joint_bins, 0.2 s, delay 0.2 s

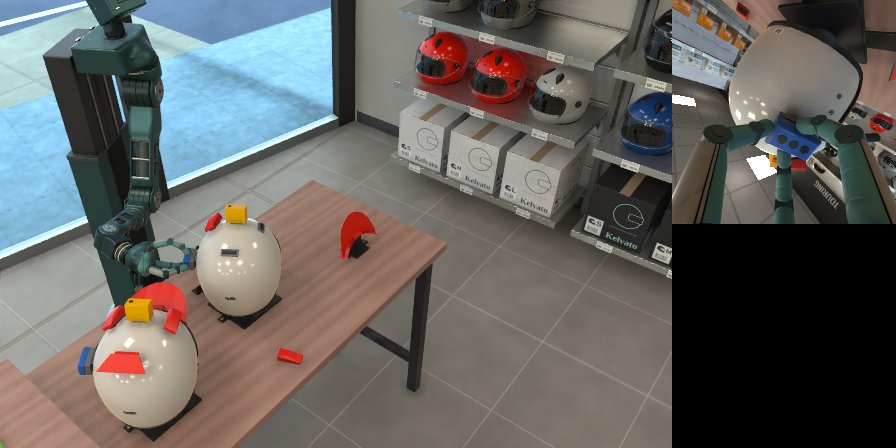R joints 89 19 88 72 -65 -160, 322 -429 185, 97 20 -15, -20 98 3, 32, tips 0 -22 151, 22 13 151, -22 13 151. Torso joints 611. Base. Camera 998 -1718 1424, -14 77 -62, 99 17 -1

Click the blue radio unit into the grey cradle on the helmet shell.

128 128 128 128 128 128 71 128 125 128 130 129 128 126 130 128 128 128 128 128
